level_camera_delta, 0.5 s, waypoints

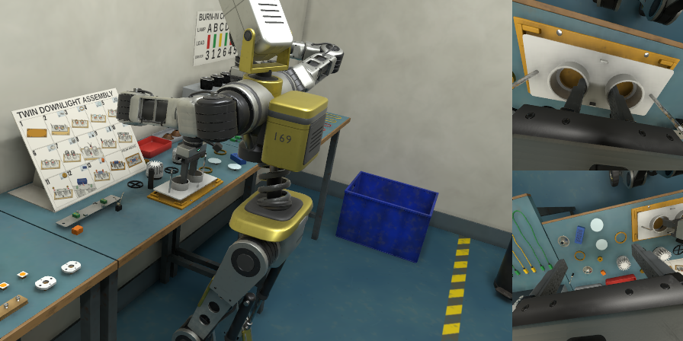R 0 445 1699, 0 100 0, -41 0 -91, 110. L -143 667 1469, -6 100 0, -43 -2 -90, 38. Base. Camera 713, 5 38 92, 99 -13 0

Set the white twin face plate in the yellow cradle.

R500500500 L501505502501500500462 B500500500
